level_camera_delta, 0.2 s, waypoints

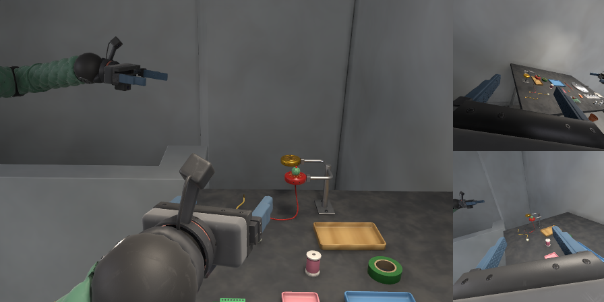R 1 271 486, 33 14 93, 94 -8 -32, 94. L -203 260 1165, 93 7 -35, -35 -10 -93, 110. Camera 1358, 0 38 93, 100 0 0

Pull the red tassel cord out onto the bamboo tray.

R512498545491510510492 L500500500500500500500
